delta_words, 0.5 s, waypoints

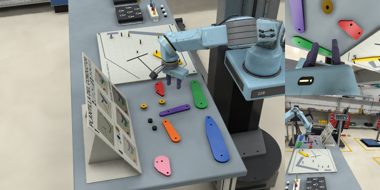R 69 988 1271, 0 100 0, -81 0 59, 37. Base. Camera 1061, -3 64 77, 100 5 0

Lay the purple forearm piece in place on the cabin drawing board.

R left 3 down 14 near 86 cw 33
